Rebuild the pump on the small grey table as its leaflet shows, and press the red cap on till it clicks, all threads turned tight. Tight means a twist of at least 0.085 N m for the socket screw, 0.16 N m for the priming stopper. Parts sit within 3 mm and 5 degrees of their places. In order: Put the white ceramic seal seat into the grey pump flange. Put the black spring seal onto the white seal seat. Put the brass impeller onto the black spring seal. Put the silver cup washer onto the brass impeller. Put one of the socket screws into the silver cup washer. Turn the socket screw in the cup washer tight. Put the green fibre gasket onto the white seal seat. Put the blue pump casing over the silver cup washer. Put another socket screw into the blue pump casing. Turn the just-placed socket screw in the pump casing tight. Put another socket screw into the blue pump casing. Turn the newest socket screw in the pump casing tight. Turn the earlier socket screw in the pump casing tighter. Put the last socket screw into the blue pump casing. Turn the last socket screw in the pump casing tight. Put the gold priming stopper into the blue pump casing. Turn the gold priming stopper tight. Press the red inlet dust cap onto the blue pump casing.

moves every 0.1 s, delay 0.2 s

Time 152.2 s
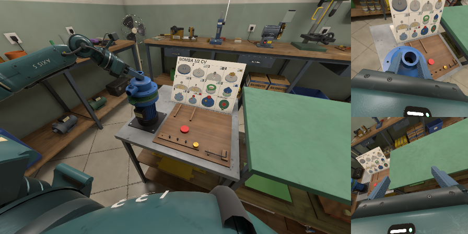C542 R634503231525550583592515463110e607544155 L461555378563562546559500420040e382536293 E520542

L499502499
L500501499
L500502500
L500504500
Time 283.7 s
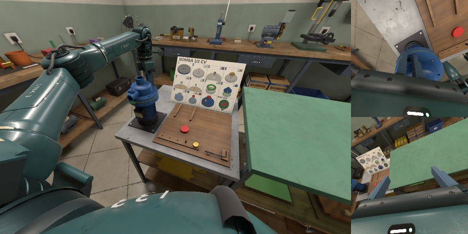C542 R634503231525550583592515463110e607544155 L466574392500600500547500412014e429529327 E520542

L499500501500456500500
L499500501500456500500
L498500501500456499500
L498500501500456500500
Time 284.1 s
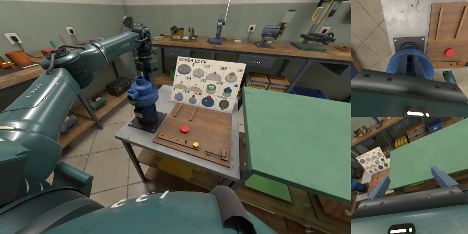C542 R634503231525550583592515463110e607544155 L466574392500600500589500454014e429529327 E520542

L498500500499456500500
L499500500500466500486
L499500500500483500500
hold
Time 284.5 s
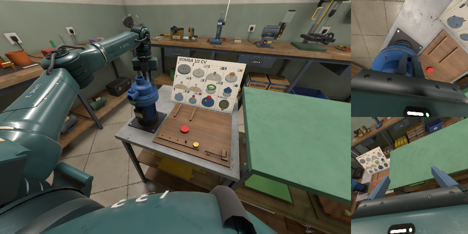C542 R634503231525550583592515463110e607544155 L465574393501600500598499518014e429529327 E520542

hold
hold
hold
L501500500500515500500
L501500500500531500500
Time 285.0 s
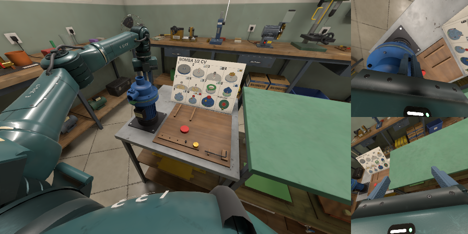C542 R634503231525550583592515463110e607544155 L465574393501600500596499526009e429529327 E520542

L502500500500536500500
L502500500500536500500
L501500499501535500500
L501500499501536500500
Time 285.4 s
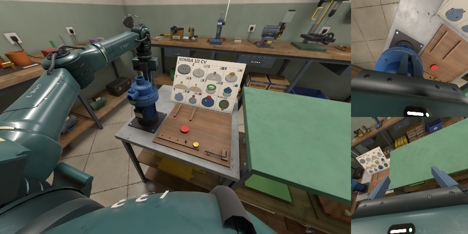C542 R634503231525550583592515463110e607544155 L465574393500600500597499477009e430530327 E520542

L501500499500535500500
L502500500500536500500
L502500499500536500500
L501500499500534500500
